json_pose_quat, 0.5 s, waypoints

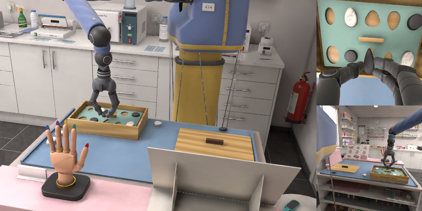R 550 -600 954, 0 0 -100, 26 97 0, 19, tips 0 -22 176, 15 19 177, -15 19 177. Base. Camera 1942 -503 1629, -90 10 -42, 9 99 5
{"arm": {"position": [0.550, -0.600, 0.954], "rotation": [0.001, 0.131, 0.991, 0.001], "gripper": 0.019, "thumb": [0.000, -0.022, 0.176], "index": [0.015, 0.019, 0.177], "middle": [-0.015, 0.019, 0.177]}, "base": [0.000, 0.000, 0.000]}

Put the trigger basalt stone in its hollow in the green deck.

{"arm": {"position": [0.554, -0.598, 0.923], "rotation": [0.002, 0.157, 0.988, 0.000], "gripper": 0.004, "thumb": [0.000, -0.001, 0.167], "index": [0.015, 0.003, 0.172], "middle": [-0.015, 0.003, 0.172]}}
